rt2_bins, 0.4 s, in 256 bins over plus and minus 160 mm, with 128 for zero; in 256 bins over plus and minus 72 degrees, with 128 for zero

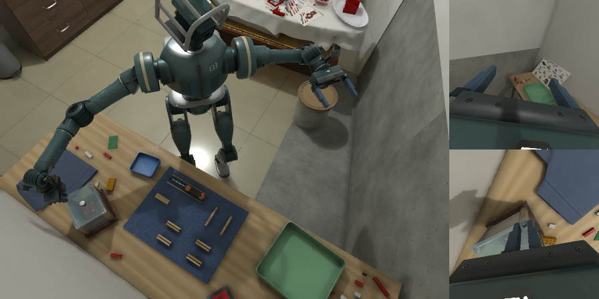R 413 -666 143, 1 0 -100, -100 -7 -1, 15. L 441 452 523, 98 16 -13, 16 -99 1, 110. Base. Camera 965 -102 1308, -47 12 -88, 23 97 1

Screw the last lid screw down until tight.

0 128 128 128 128 129 127 255 128 128 128 128 128 128 0 128 128 128
